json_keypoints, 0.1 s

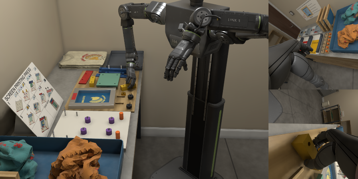R 151 -422 31, 45 -13 -88, 28 96 0, 31, tips 13 17 105, 19 62 106, 5 59 105, -8 34 55, -18 33 50. L 502 285 492, 0 0 -100, -100 0 0, 81, tips 13 10 103, 18 -89 104, 3 -90 105, -11 -90 102, -24 -88 86. Base. Camera 1245 927 962, -57 -67 -48, -76 65 -2
{"right": {"points": [96.4, -406.0, 136.6, 143.6, -446.2, 30.8, 157.8, -397.0, 30.8], "thumb": [13.0, 16.7, 104.6], "index": [19.5, 62.0, 105.7], "middle": [4.8, 59.1, 105.5], "ring": [-8.4, 33.9, 55.3], "little": [-18.0, 33.0, 50.1]}, "left": {"points": [502.0, 284.4, 611.9, 451.4, 284.5, 492.0, 552.0, 284.6, 491.7], "thumb": [12.7, 10.3, 103.3], "index": [17.7, -89.1, 104.2], "middle": [3.3, -89.6, 105.2], "ring": [-10.5, -90.1, 102.1], "little": [-23.7, -87.9, 85.7]}, "base": [0.0, 0.0, 0.000]}

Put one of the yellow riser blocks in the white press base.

{"right": {"points": [96.1, -406.1, 136.7, 144.4, -442.3, 30.8, 156.2, -401.3, 30.8], "thumb": [13.0, 20.7, 104.6], "index": [19.4, 56.0, 105.7], "middle": [4.9, 54.1, 105.5], "ring": [-8.5, 33.9, 54.5], "little": [-17.3, 33.1, 49.5]}, "left": {"points": [501.7, 284.4, 611.9, 451.2, 284.6, 492.1, 551.8, 284.7, 491.8]}, "base": [-0.1, 0.0, 0.000]}
